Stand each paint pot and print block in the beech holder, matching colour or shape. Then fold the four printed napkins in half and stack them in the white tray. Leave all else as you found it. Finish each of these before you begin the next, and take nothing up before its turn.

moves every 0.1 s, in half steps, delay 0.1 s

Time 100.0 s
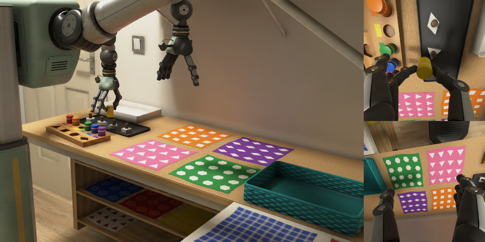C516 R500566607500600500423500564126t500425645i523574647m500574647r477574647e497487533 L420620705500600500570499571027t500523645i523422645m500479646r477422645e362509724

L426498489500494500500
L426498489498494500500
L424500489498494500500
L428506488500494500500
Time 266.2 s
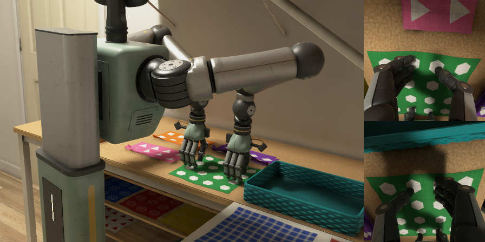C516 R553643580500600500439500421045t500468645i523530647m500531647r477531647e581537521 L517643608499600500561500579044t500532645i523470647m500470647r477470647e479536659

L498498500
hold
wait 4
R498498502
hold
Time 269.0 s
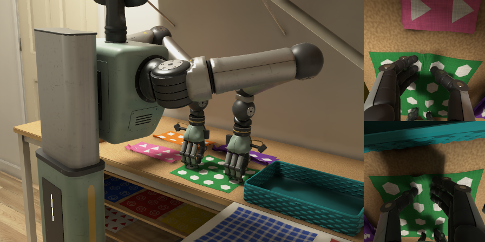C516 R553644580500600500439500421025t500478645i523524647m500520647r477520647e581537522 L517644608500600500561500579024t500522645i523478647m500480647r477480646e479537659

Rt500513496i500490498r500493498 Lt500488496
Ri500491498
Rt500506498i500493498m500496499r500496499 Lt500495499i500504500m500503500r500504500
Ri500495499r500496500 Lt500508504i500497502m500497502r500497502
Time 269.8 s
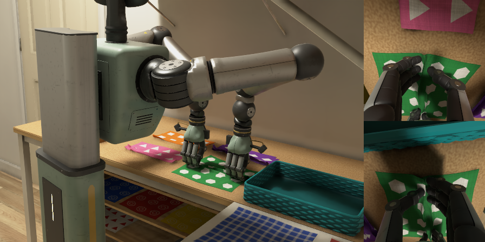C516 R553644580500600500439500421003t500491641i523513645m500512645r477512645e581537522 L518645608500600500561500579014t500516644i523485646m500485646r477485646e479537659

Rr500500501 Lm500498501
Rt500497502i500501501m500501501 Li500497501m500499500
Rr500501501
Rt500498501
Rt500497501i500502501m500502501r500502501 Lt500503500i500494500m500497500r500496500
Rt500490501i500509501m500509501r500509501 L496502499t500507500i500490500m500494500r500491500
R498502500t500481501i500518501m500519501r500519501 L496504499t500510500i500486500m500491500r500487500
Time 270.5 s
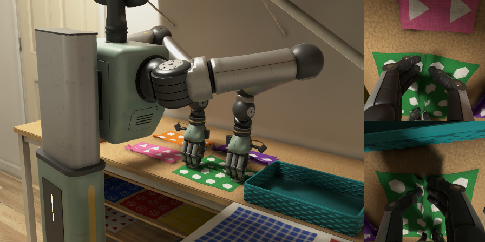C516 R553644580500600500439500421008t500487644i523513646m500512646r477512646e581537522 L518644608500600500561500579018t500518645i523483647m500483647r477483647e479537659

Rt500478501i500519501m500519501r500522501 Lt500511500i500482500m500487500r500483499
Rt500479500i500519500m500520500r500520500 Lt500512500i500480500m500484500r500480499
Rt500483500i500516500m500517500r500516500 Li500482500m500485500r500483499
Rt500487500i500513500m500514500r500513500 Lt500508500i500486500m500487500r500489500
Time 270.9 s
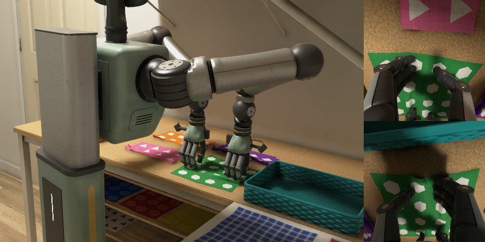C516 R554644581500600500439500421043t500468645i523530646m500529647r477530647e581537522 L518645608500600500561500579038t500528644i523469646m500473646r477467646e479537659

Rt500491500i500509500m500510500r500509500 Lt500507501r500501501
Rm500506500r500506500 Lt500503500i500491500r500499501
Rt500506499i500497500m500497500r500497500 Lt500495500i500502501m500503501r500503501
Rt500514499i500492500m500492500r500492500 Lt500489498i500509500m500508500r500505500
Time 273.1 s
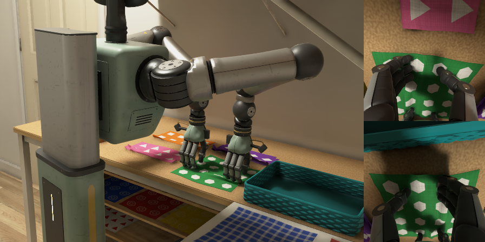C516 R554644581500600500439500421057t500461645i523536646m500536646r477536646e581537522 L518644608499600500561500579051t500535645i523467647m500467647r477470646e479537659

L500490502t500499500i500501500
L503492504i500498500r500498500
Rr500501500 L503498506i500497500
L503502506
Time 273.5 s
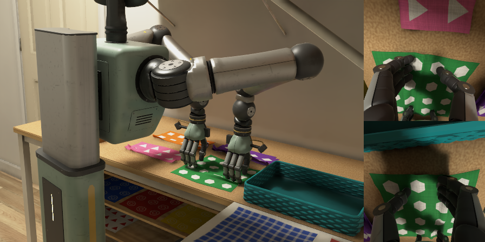C516 R554644581500600500439500421057t500462645i523536647m500536646r477538647e581537522 L518643609500600500561500579050t500535645i523469646m500467647r477467646e478536659

R496502499t500500499r500500501 L503504504
Rt500501499r500499500 L500506502
L498506500
hold
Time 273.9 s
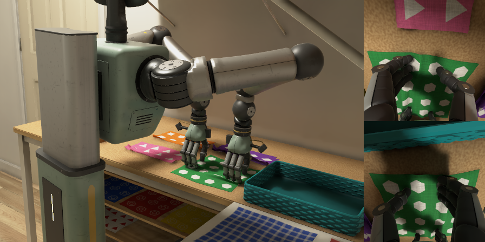C516 R554644581500600500439500421056t500462645i523536647m500536646r477537647e581537522 L519644609500600500561500579050t500535645i523467646m500467647r477467646e478537659

Rr500499500 L496502501
Lm500499500
Li500499501
hold
Rr500499500
Ri500504500
Rr500498500
R498502500t500503500i500497500m500497500r500496500 L498502500t500496500i500503500m500503500r500503500
R500502502t500507500i500493500m500493500r500493500 L501502504t500493500i500507500m500507500r500506500
R503502506t500510500i500489500m500490500r500490500 L503502506t500490500i500510500m500510500r500509500
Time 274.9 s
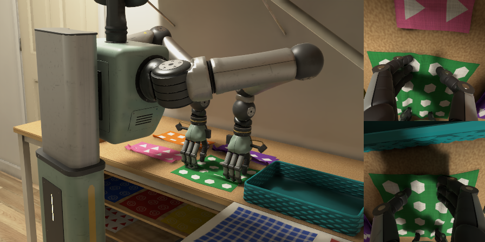C516 R554644581500600500439500421054t500464645i523535647m500535646r477536647e581537522 L519645609500600500561500579047t500533645i523468647m500468647r477468646e478537659

R503502508t500512500i500488500m500488500r500488500 L503502508t500488500i500512500m500512500r500511500
R503502508t500512500i500488500m500488500r500488500 L503502510t500488500i500512500m500511500r500511500
R503502508t500512500i500488500m500489500r500488500 L503502510t500494500i500499500m500505500r500504501
R503502508t500503499i500497499m500499499r500498499 L503502508t500495500m500504500r500504501
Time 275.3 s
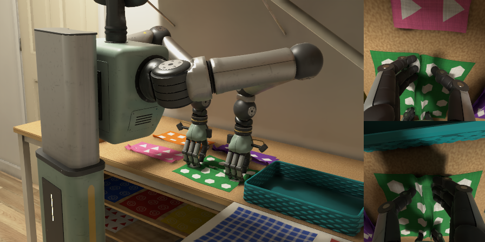C516 R554644582500600500439500421029t500475645i523525647m500522647r477525647e581537523 L520644611500600500561500579023t500522645i523476647m500481647r477480646e478537660

R503502508t500508498i500494499m500496499r500495499 L503502508t500496499i500504499r500501500
R503502508t500513496i500492498m500494498r500492498 L503502508t500493498i500509499m500504499r500504499
R503502508t500512496i500491498 L505502509t500488495i500512498m500506498r500508497
R503502506m500495499 Lt500489496i500509498m500506498r500508498
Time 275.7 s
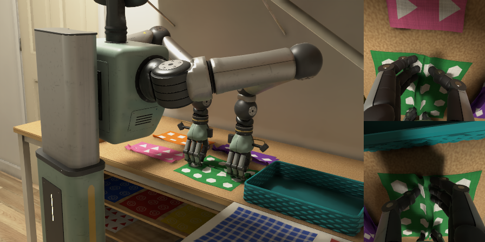C516 R555644583500600500439500421013t500485643i523519646m500516645r477518646e581537524 L521645612500600500561500579014t500516644i523479646m500484646r477481647e478537660

Rt500506498i500494499m500496499r500495499 Li500506499m500505499
Lt500498500
Rt500502500m500497500 Lt500501501i500501500m500501500
R498498500t500499501m500499500 Lt500503502i500500501m500500501r500500501
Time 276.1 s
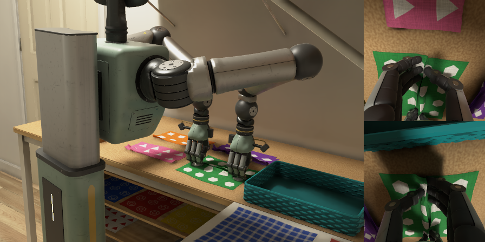C516 R556644584500600500439500421002t500492640i523513645m500511644r477513645e581538524 L521645613500600500561500579001t500509642i523486645m500489645r477487645e478537660

Rt500497502i500500501m500500501r500500501 Lt500503502i500499501m500499501r500499501
Rt500496502i500501501r500501501 Lt500503502
Rt500488505i500509503m500509503r500509503 Lt500511503i500492502m500491502r500491502
Rt500469506i500527504m500527505r500527504 Lt500530505i500475504m500471504r500475504
R496500499t500457504i500537503m500544501r500537503 Lt500540503i500461502m500462503r500465503
Rt500458500i500542500m500542500r500542500 Lt500542499i500464500m500458499r500460499
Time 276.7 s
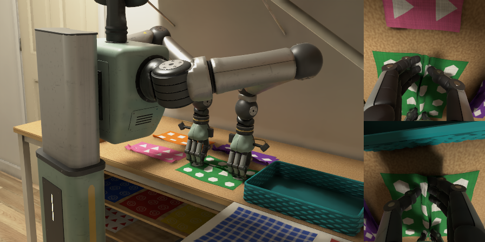C516 R556643584500600501439500421020t500480645i523519647m500518647r477520647e581537524 L522644613500600500561500579021t500520646i523480647m500481647r477480647e478537660

Rt500460495i500539496m500539496r500539496 Lt500532496i500466497m500464496r500464496
Rt500475495i500533493m500525495r500533493 Lt500517497i500473494m500470494r500471494
Rt500490498i500523493m500507498r500523493 Li500479494m500480494r500486496
Rt500497499m500498500r500510496 Lt500502500i500490497m500499500r500501500
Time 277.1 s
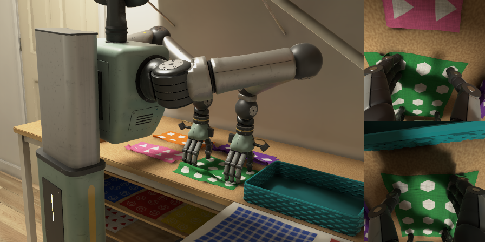C516 R556644584500600500439500421112t500436645i523564646m500565646r477565646e581537524 L521645613500600500561500579105t500560645i523439647m500437646r477437646e478537660

Ri500499501m500495502r500494502 Li500505501m500508502r500507502
Rt500501500i500489504m500495502r500489504 Li500510503m500510503r500507502
Ri500487504m500495501r500489503 Li500510503
R498500500t500504501i500492503m500496501r500494502 L496500499t500499501i500505502r500503501
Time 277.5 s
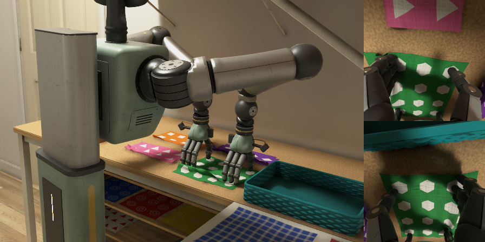C516 R556644583500600500439500421114t500434644i523572644m500565646r477568645e581538524 L521645613500600500561500579106t500561645i523435645m500438646r477438646e478537660

R498500500t500510502i500493502m500495501r500494501 Lt500493501i500505501m500504501r500505501
Rt500515503i500491503m500493502r500493502 Lt500487501i500507501m500507501r500507501
R498502498t500514503m500493502 Lt500486501i500507501r500507501
Rt500512502i500493502m500494501r500495501 L496502499t500490501
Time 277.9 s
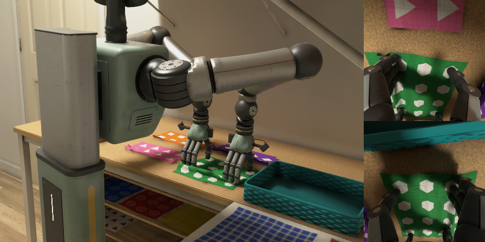C516 R556644583500600500439500421104t500439645i523564646m500561647r477561647e581537524 L521645612500600500561500579099t500558646i523441647m500442647r477442647e478537660

R495504497t500508501i500495501r500497501 Lt500496500
Rt500505500m500498500r500499500 Lt500500499i500502500m500501500r500502500
Rt500502500i500497500 Lt500501499i500501500
Rt500500499i500498500m500500499r500501499 L496502499
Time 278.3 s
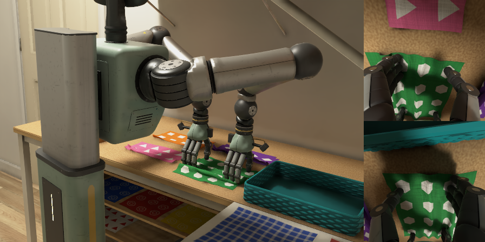C516 R555643583500600500439500421095t500445647i523561647m500557648r477557648e581537523 L521645612500600500561500579089t500553646i523445647m500445647r477446647e478537660

R495504497t500499499 Lt500501500
Ri500498500 Lt500501500i500501500
L496502499t500501500
R496504499t500499500 Lt500502500
R495504497 L496502499
hold
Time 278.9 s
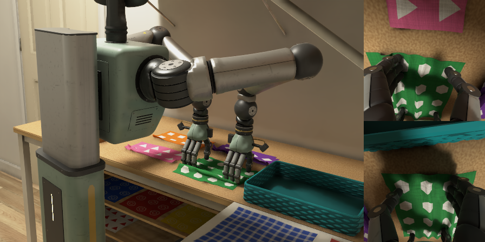C516 R555644583500600500439500421096t500443646i523560647m500557647r477557647e581537523 L521645612500600500561500579090t500554646i523446647m500446647r477446647e478537660

L495502497
R495504497
L495504497
R495504497
L495504497
R495504497t500499500 L493504497
R493504495
Lm500499499
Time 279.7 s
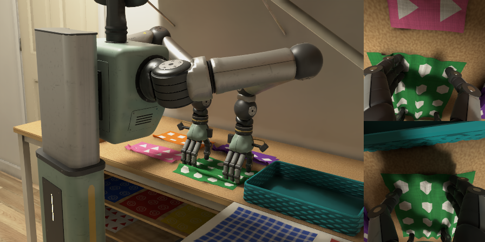C516 R555644583500600500439500421097t500442646i523559647m500557647r477557647e581537523 L520645611500600500561500579090t500555646i523447647m500448647r477448647e478537660

L493504495
hold
Lt500499500i500499500r500499500
hold
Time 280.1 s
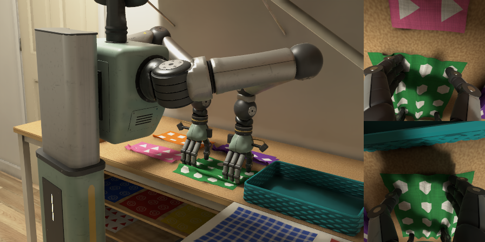C516 R555644582500600499439500421098t500441646i523558647m500557647r477557647e581537523 L520645611500600500561500579091t500556646i523449647m500447646r477450647e478537660

Lm500501500
Lt500498499
Lr500499500
Li500499500
Lm500501500
R495502497 L496500499
R495500497 L496498499i500499500r500499500
R495494497 L498492498
R496488499 L498488500t500502500i500497499m500498500r500496499
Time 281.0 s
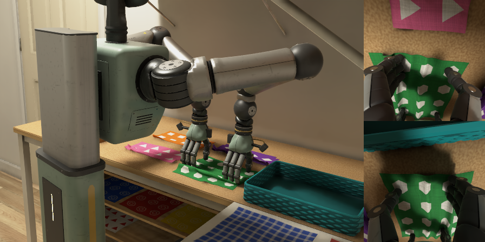C516 R555643582500600499439499421099t500441646i523557647m500557647r477558647e581537523 L520644611500600500561500579088t500553645i523449647m500448646r477450647e478537660

R496486501 L498486500t500506500i500494499m500495500r500493499
R498488500t500497500i500502500m500504500r500503500 L498488500t500508500i500492500m500493500r500492500
R498490500t500496500i500503500m500505500r500504500 L498490500t500506500r500494500
R498492500 L498492500
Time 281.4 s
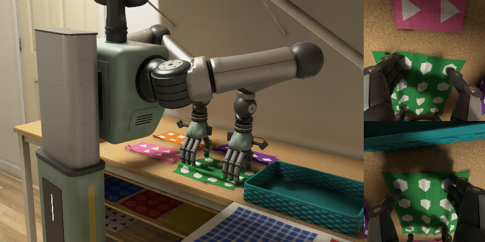C516 R554641582500600500439500421102t500439646i523560647m500559647r477559647e581536522 L520642611500600500561500579098t500559645i523442646m500443646r477443647e478536660

hold
hold
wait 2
R496498499t500501500 L496498499t500497500i500501500m500502500r500501500
Rt500505500i500497500m500496500r500497500 L493498497t500493500i500504500m500505500r500505500
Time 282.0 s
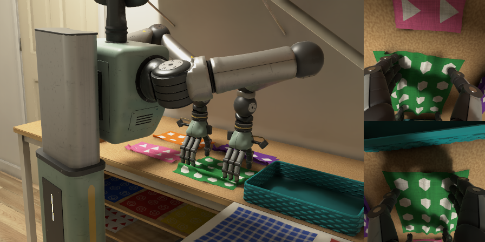C516 R554641582500600500439500421107t500437645i523561647m500562647r477561647e581536522 L520641611500600500561500579102t500560645i523440647m500441646r477441647e477535660

R496496499t500508500i500494500m500493500r500493500 L493498497t500490500i500508500m500508500r500508500
R495496497t500511500i500491500m500490500r500490500 L495498497t500490500i500510500m500510500r500510500
Ri500490500m500489500r500489500 L495498497i500511500m500511500r500511500
R495498497t500507500i500490500m500489500r500489500 L495498495t500495500i500511500m500512500r500512500
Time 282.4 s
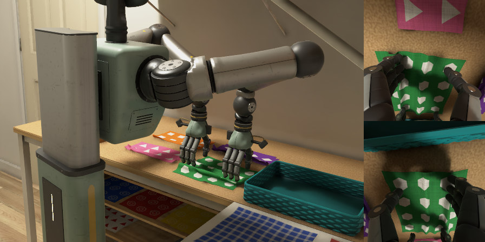C516 R554640581500600500439500421091t500445646i523554647m500553647r477553647e581536521 L519641610500600500561500579083t500551645i523449647m500450646r477450646e477535660

Ri500490500m500489500r500489500 L495498497t500495500i500511500m500512500r500512500
R496498499t500505500i500489500m500488500r500489500 L493498497t500494500i500512500m500512500r500512500
R496498499t500507500i500489500m500488500r500489500 L493498497t500492500i500512500m500512500r500511500
R495498497t500509500i500489500m500488500r500488500 L495498497t500492500i500512500m500512500r500511500
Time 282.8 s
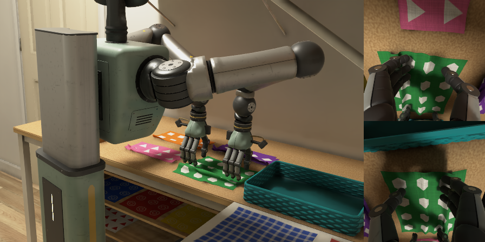C516 R554640581500600500439500421072t500450646i523542647m500540647r477540647e581536521 L518641609500600500561500579063t500546645i523463647m500465646r477464646e477535660

Rt500509500i500489500m500489500r500488500 L495498497t500491500i500512500m500511500r500512500
R495498497498500500500t500509500i500489500m500489500r500488500 L495498497498500500500t500490500i500505500m500505500r500505500
R495496497t500509499i500489499m500494499r500494499 L493498497t500488500i500505500m500504500r500505500
R496496499t500510499i500494499m500495499r500495499 L493498497t500488500i500504500
